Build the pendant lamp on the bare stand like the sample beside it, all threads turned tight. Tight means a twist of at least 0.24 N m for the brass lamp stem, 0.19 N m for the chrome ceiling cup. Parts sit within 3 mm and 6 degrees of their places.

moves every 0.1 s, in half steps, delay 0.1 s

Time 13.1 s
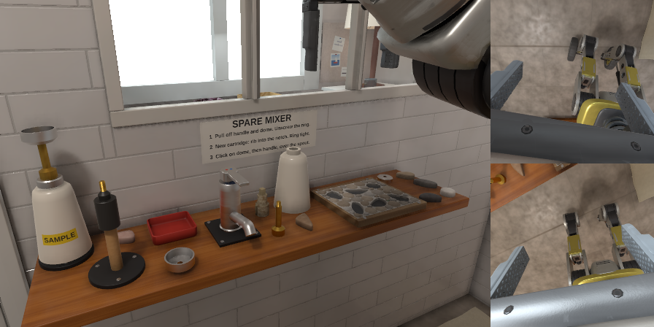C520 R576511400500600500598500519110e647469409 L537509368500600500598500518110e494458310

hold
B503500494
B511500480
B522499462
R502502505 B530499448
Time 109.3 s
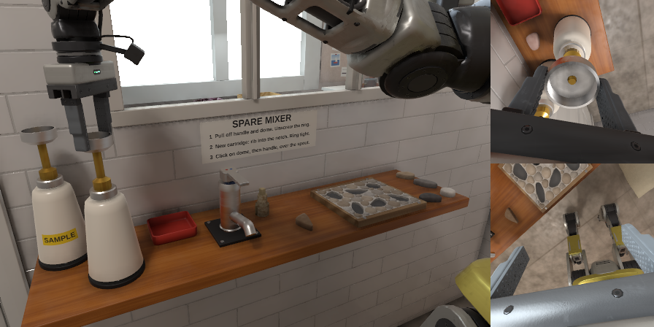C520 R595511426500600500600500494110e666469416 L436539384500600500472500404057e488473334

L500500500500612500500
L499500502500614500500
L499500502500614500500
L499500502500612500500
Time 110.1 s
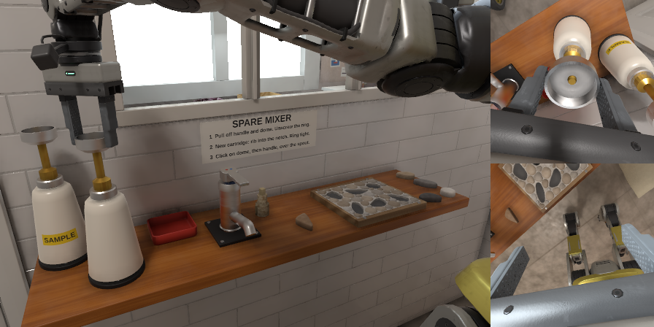C520 R595511426500600500600500494110e666469416 L436539384500600500413500550057e486482331

L500500500500616500500
L500500500500618500500e495520497
L502500501500616500500
L502500501500612500500
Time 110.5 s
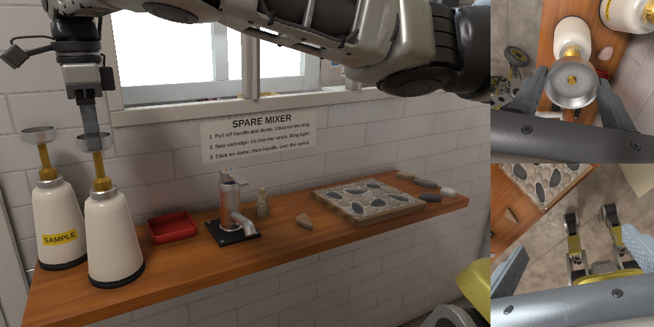C520 R595511426500600500600500494110e666469416 L436539384500600500480500598058e485485330

L502500501500590500500
L500500500500568500500
L500500500500548500500
L500500500500532500500
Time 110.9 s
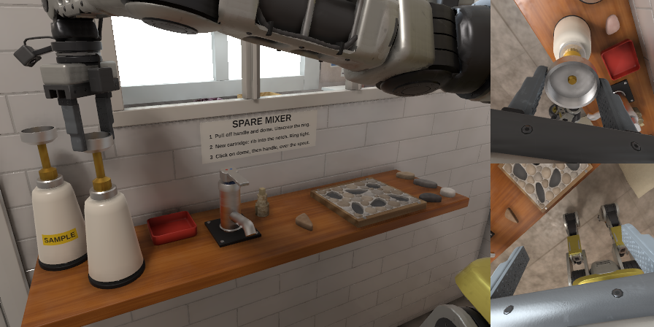C520 R595511426500600500600500494110e666469416 L436539384500600500535500594057e485486330

L500500500500520500500
hold
hold
L500500500500502500514
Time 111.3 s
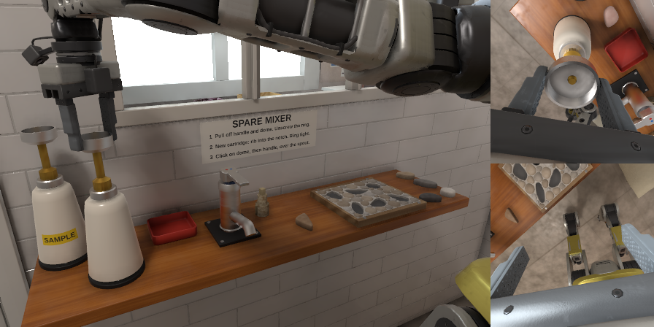C520 R595511426500600500600500494110e666469416 L436539384500600500548500588057e485486330

hold
hold
hold
L502496501
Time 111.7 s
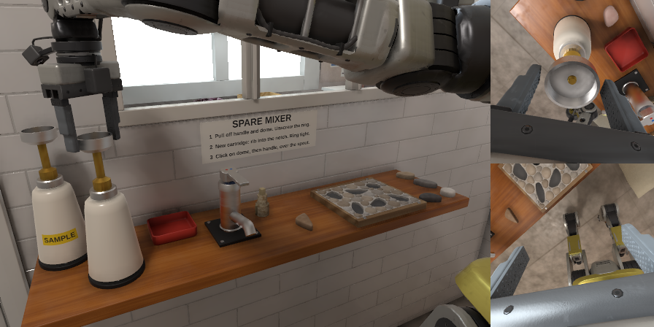C520 R595511426500600500600500494110e666469416 L436539384500600500549500587071e485486330

L504480500
L513462500
L542448507
L572446514e516486475
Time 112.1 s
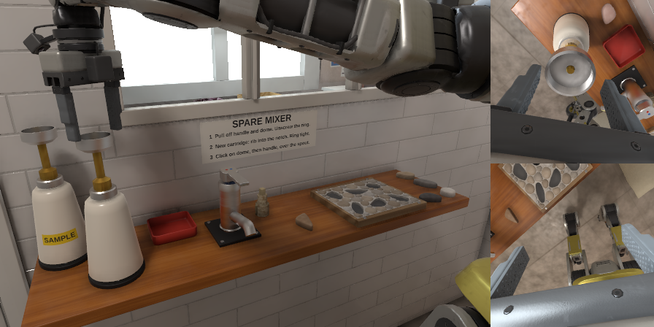C520 R595511426500600500600500494110e666469416 L441531384500600500549500587071e486484329

L599460519e517492468
L613478522
L620494522
L622504523
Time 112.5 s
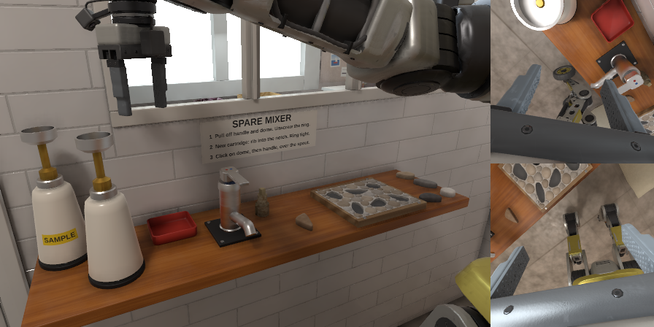C520 R595511426500600500600500494110e666469416 L464526389499600500549500587071e490482322

L616512522
L605514520
L582512517
L555510512
